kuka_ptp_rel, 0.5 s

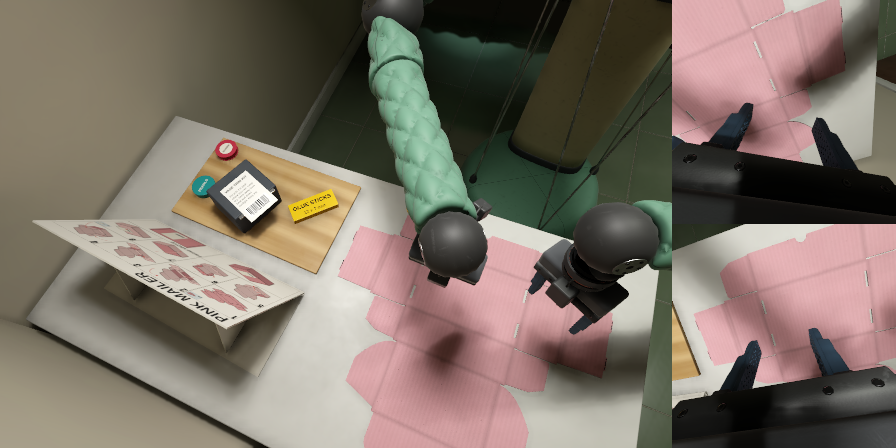R joints 45 19 -52 77 52 -108 36, 810 -88 945, -25 -4 -97, -11 99 -1, 60. L joints 45 28 -60 94 44 -95 28, 790 100 963, 12 7 -99, 40 91 11, 74. Torso joints 930. Base. Camera 1110 -48 1671, -34 -31 -89, -54 84 -9

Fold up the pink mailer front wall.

R: PTP_REL {A1 4.92, A2 -2.09, A3 -6.49, A4 -5.56, A5 7.22, A6 -0.05, A7 0.23}
L: PTP_REL {A1 -0.23, A2 -1.07, A3 -8.09, A4 8.72, A5 -6.19, A6 0.10, A7 -7.23}
L: GRIP(0.0)
